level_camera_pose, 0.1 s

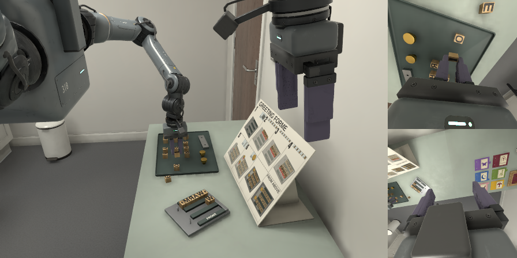R 143 165 366, 15 99 0, 5 -1 -100, 94. L -88 628 1044, 1 100 0, -99 1 -17, 21. Base. Camera 697, -1 45 89, 100 2 0
R536541341515599500505499400094 L478657511501600500401501483021 B500500500

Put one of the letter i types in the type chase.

L482654501502600501409502459012
